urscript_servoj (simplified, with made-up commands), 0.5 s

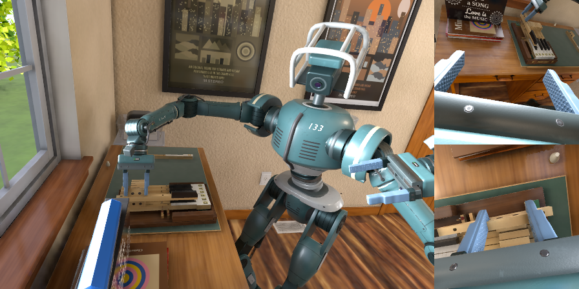R joints 90 45 -94 71 -73 66 -40, 604 -240 133, 20 37 -90, 88 -47 1, 51. L joints 1 53 58 136 -63 90 -1, 299 291 357, 59 -70 -41, -74 -67 9, 110. Torso joints 357. Base. Camera 919 441 631, -64 -67 -39, -75 65 11
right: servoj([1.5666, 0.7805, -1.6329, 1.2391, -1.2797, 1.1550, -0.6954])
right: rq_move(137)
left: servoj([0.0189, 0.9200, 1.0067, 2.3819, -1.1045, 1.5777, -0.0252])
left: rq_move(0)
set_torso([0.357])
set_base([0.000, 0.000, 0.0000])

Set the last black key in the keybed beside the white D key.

right: servoj([1.5390, 0.7805, -1.6389, 1.2374, -1.2881, 1.1339, -0.7026])
right: rq_move(163)
